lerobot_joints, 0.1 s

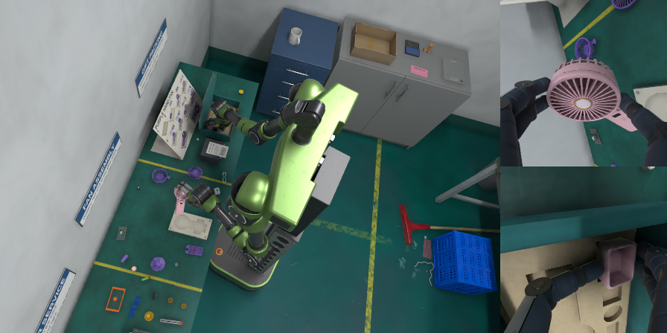R joints 21 17 55 -12 -89 -34, 513 -380 814, 31 9 -95, 91 24 32, 37, tips 0 13 133, 12 67 147, -12 67 147. L joints -15 -25 128 0 -95 0, 408 134 1023, 72 -19 -67, -65 18 -74, 74, tips 0 47 145, 12 -44 147, -12 -45 147. Torso joints 798. Base. Camera 32 657 2666, 9 -44 -89, -88 -46 14
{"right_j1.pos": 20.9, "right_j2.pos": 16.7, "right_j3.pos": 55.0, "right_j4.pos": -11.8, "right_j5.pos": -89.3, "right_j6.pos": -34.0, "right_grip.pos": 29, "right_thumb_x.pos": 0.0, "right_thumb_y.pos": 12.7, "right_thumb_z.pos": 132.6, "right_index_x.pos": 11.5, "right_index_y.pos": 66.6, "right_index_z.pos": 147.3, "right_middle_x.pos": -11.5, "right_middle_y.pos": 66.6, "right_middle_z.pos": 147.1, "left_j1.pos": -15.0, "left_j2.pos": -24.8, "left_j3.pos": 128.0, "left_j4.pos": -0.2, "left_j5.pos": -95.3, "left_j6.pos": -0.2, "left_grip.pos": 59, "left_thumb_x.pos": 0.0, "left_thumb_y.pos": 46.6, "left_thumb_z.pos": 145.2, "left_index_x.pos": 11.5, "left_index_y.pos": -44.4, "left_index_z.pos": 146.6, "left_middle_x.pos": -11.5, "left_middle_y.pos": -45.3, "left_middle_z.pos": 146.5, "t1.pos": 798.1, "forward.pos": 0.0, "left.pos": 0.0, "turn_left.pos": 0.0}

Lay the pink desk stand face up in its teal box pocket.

{"right_j1.pos": 21.0, "right_j2.pos": 15.7, "right_j3.pos": 58.0, "right_j4.pos": -11.9, "right_j5.pos": -91.2, "right_j6.pos": -34.5, "right_grip.pos": 29, "right_thumb_x.pos": 0.0, "right_thumb_y.pos": 12.6, "right_thumb_z.pos": 132.9, "right_index_x.pos": 11.5, "right_index_y.pos": 65.7, "right_index_z.pos": 147.4, "right_middle_x.pos": -11.5, "right_middle_y.pos": 66.5, "right_middle_z.pos": 146.8, "left_j1.pos": -15.0, "left_j2.pos": -24.8, "left_j3.pos": 128.1, "left_j4.pos": -0.2, "left_j5.pos": -95.3, "left_j6.pos": -0.2, "left_grip.pos": 47, "left_thumb_x.pos": 0.0, "left_thumb_y.pos": 31.0, "left_thumb_z.pos": 143.6, "left_index_x.pos": 11.5, "left_index_y.pos": -31.8, "left_index_z.pos": 145.5, "left_middle_x.pos": -11.5, "left_middle_y.pos": -32.6, "left_middle_z.pos": 145.5, "t1.pos": 798.2, "forward.pos": 0.0, "left.pos": 0.1, "turn_left.pos": 0.0}
